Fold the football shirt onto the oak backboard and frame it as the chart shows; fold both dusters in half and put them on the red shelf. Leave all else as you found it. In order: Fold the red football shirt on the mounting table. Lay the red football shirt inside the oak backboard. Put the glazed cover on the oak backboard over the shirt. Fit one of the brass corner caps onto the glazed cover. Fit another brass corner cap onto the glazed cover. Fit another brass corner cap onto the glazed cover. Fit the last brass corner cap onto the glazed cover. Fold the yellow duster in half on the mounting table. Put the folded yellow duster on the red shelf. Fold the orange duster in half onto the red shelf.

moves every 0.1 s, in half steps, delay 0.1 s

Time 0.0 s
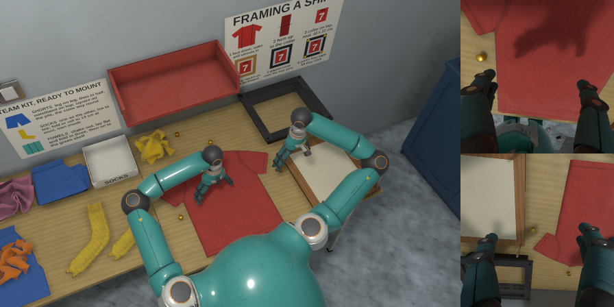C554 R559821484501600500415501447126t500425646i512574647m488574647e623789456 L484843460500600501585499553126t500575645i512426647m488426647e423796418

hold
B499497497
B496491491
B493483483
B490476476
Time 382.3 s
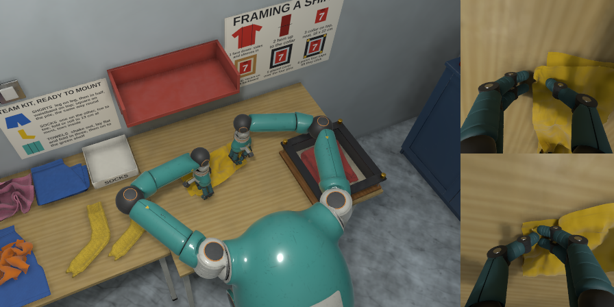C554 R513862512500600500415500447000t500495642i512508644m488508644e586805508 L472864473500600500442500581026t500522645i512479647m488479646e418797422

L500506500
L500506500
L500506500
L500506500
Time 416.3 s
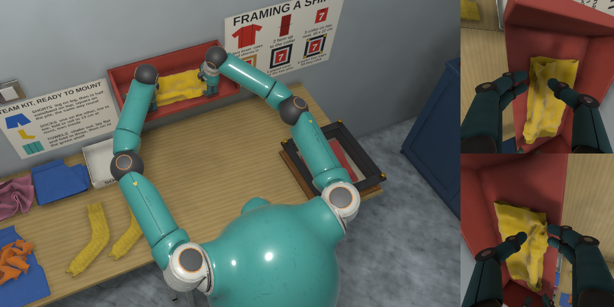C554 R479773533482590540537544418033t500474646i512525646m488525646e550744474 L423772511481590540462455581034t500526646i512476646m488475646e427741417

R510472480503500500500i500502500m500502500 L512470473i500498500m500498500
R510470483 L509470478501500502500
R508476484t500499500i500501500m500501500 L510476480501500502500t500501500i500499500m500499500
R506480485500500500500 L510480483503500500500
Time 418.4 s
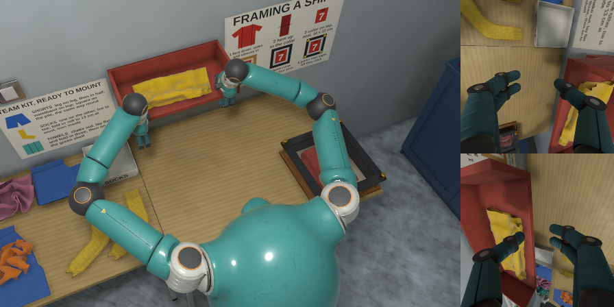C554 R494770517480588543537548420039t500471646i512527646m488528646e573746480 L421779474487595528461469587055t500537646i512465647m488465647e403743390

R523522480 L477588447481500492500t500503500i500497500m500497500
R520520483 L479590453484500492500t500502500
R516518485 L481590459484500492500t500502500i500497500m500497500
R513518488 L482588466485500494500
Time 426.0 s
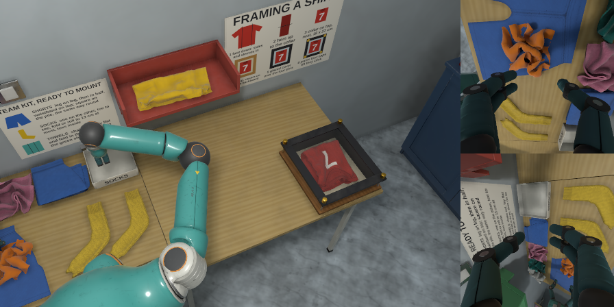C554 R391780461480588543537547420039t500471646i512527646m488528646e473751433 L300827406500600500459500591066t500542646i512460646m488459646e287762333

hold
L485506496t500498500i500501500m500501500
L468516491t500494500i500505500m500505500
L458526487t500499500i500501500m500501500
L451536485t500492499i500507500m500507500
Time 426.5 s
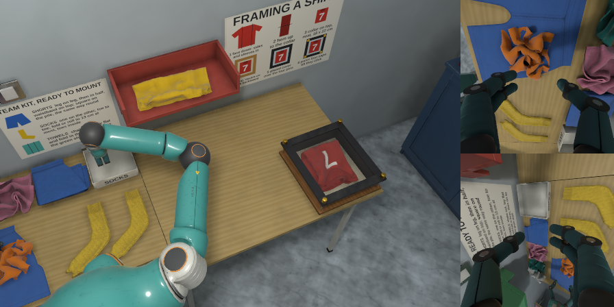C554 R392780461480588543537547420039t500471646i512527646m488528646e473751433 L297828405500600500459499591063t500540646i512461646m488461646e286763332

L449546486t500497500i500503500m500503500
L452556486t500495500i500505500m500505500
L460562490t500495500i500505500m500505500
L470564493i500505500m500505500
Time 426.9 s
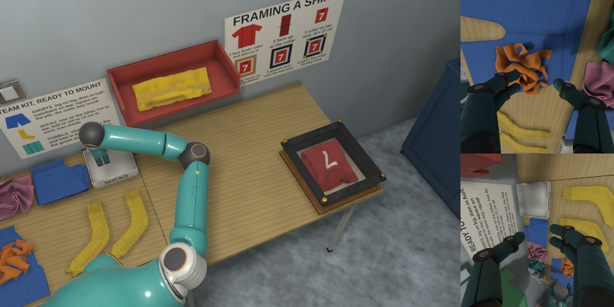C554 R391779461480588543537547420039t500471646i512527646m488528646e473751433 L286838402499600500459500591053t500535645i512465647m488465647e285767329

L479562496500500500500t500495500i500505500m500505500
L485558496t500495500i500505500m500505500
L492550499t500498500i500502500m500502500
L496538501t500491498i500507499m500507499
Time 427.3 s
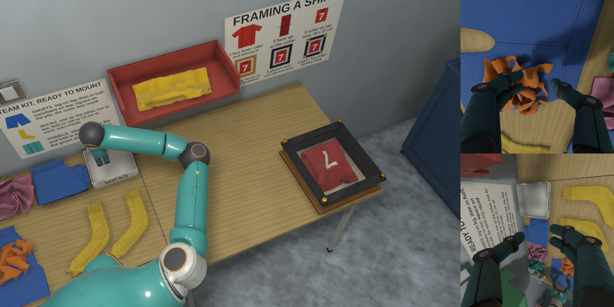C554 R391780461480588543537547420039t500471646i512527646m488528646e473751433 L281852401500600500459500591041t500529645i512471647m488471647e286774329

L498522501t500498500i500502500m500502500
Lt500493499i500506499m500506499
Lt500503501i500499500m500499500
hold
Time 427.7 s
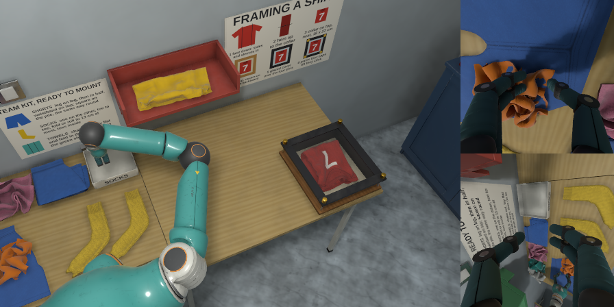C554 R391779461480588543537547420039t500471646i512527646m488528646e473751433 L280857401499600500459500591030t500523645i512476646m488476646e287776330

hold
hold
L500502500
L499502498
hold
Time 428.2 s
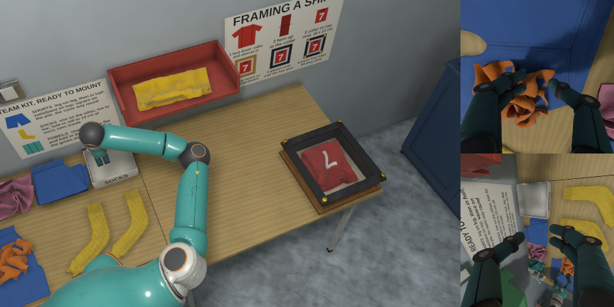C554 R391779461480588543537547420039t500471646i512527646m488528646e473751433 L280857401499600500459500591035t500526645i512474646m488474646e287776330

hold
hold
L502508499
L503514500
L503520500499500498500
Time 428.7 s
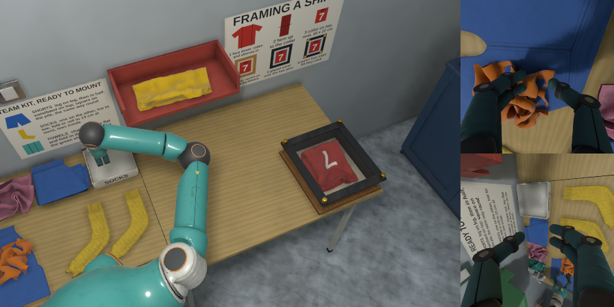C554 R391779461480588543537547420039t500471646i512527646m488528646e473751433 L280858401499600500459500591035t500527645i512474646m488474646e287777330

L503524500
L503522500
L503516500
hold
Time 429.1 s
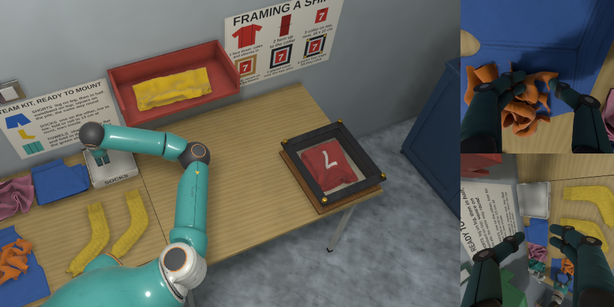C554 R391780461480588543537547420039t500471646i512527646m488528646e473751433 L281863401500600500459500591035t500527645i512474646m488474646e288779331

L500504500
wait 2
Lt500498500i500502500m500502500
Lt500495499i500503500m500503500
L501500502t500490497i500507498m500507498
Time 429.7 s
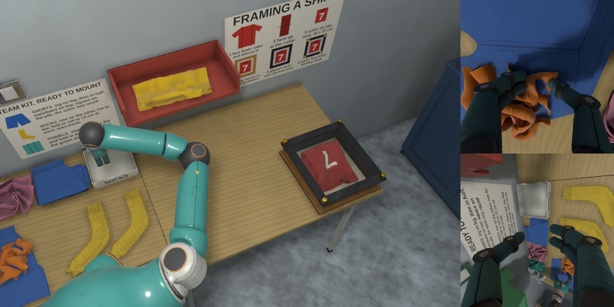C554 R391779461480588543537547420039t500471646i512527646m488528646e473751433 L281864401500600500459500591035t500526645i512475646m488475646e288780331

Lt500487496i500510498m500510498
Lt500488497i500509498m500509498
L498500501
Lt500507503i500497502m500498502
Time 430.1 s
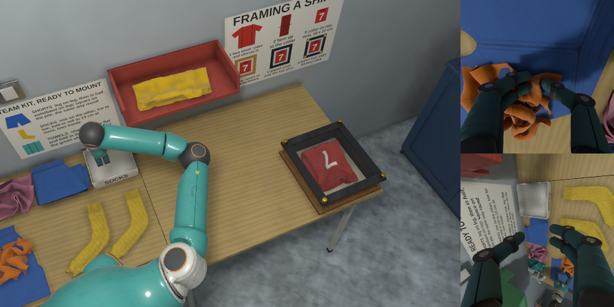C554 R391780461480588543537547420039t500471646i512527646m488528646e473751433 L281864401500600500459500591013t500514642i512484644m488483644e288780331

Lt500505503i500498502m500498502
L500500503t500501501i500500501m500500501
Lt500493498i500505499m500505499
Lt500492497i500506498m500506498
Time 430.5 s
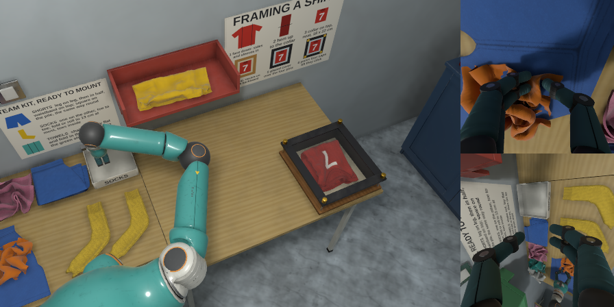C554 R391779461480588543537547420039t500471646i512527646m488528646e473751433 L281864401500600500459500591016t500516644i512483646m488483646e288780332

Lt500492498i500507498m500507498
L498500501t500493498i500507498m500507498
Lt500493497i500507498m500507498
L500500503t500492497i500507498m500507498
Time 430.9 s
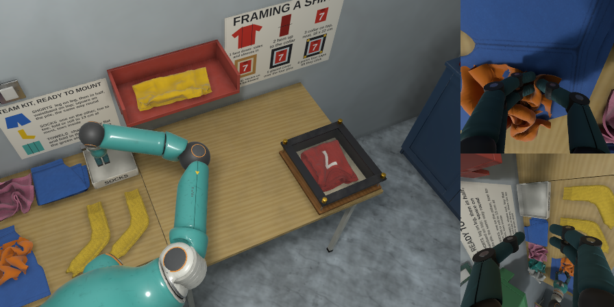C554 R391779461480588543537547420039t500471646i512527646m488528646e473751433 L281864401500600500459500591000t500507641i512490644m488490644e288780332

Lt500491496i500508497m500508497
Lt500489495i500509497m500509497
L498500501t500487493i500511495m500511495
Lt500485492i500513495m500513495
L500500503t500484492
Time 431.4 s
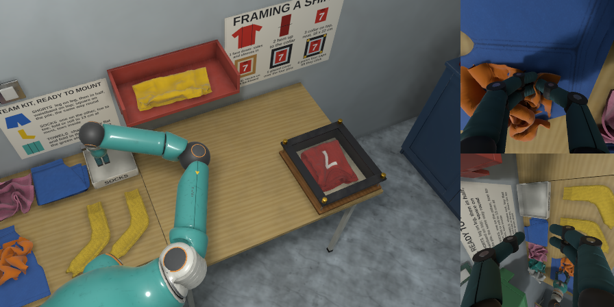C554 R391779461480588543537547420039t500471646i512527646m488528646e473751433 L281864402500600500459500591000t500505641i512492644m488492644e288780332

Lm500513494
Lt500484491i500514494m500514494
Lt500484491
hold
Lt500483490
Lm500515493
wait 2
L502488499i500515493
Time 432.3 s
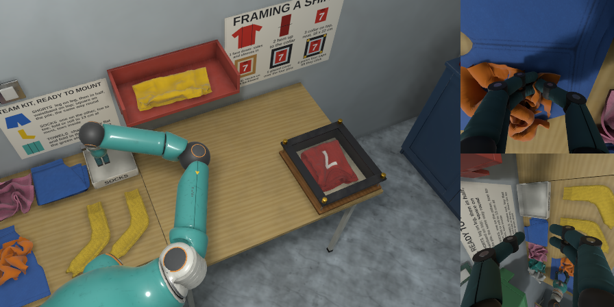C554 R391780461480588543537547420039t500471646i512527646m488528646e473751433 L281864402500600500459500591000t500505642i512493644m488493645e289780333

L503476498
L506466498
L509460496
L510452497
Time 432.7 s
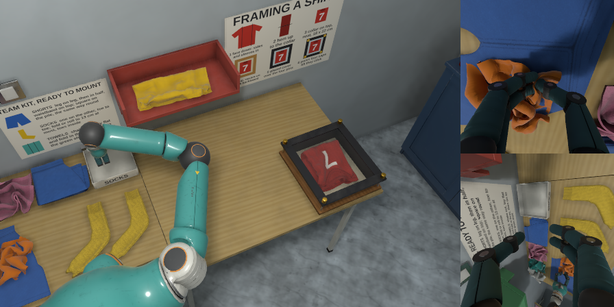C554 R391779461480588543537547420039t500471646i512527646m488528646e473751433 L281859402500600500459500591000t500505642i512493645m488493645e288778331

L512446496
L512440496
L514438495
L512440496
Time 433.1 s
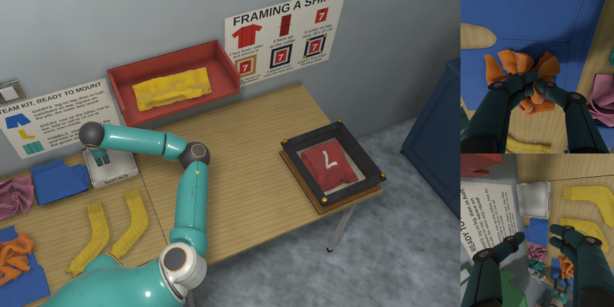C554 R391779461480588543537547420039t500471646i512527646m488528646e473751433 L284848401500600500459500591000t500505642i512493645m488493645e285772329

L510444497
L510452497
L509458496
L508466497
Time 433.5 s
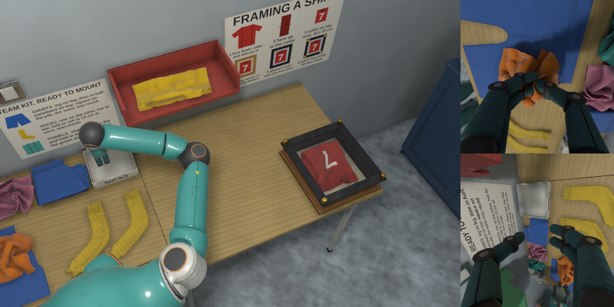C554 R391780461480588543537547420039t500471646i512527646m488528646e473751433 L287835400500600500459500591000t500505642i512493644m488493645e284766327

L506472498
L502484499
hold
hold
